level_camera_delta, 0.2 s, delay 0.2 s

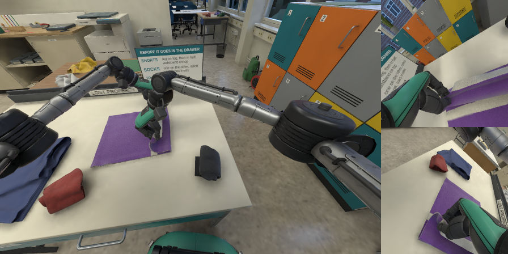R -142 373 301, 15 99 1, -98 15 -11, 0, tips 19 38 125, 21 52 126, 4 42 122, -13 46 122, -28 49 110. L -181 374 515, 4 100 2, -92 4 -39, 0, tips 17 -36 125, 21 -52 126, 6 -50 126, -13 -47 122, -28 -49 109. Base. Head 6 36. Camera 1232, -1 73 68, 100 2 0

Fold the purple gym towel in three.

R489511496500497497500t501538480i498476489m502494497r500500500l500500500 L488511499501502500499t504461480i497524488m499513493r500500500l500500500 B500500500 E499500
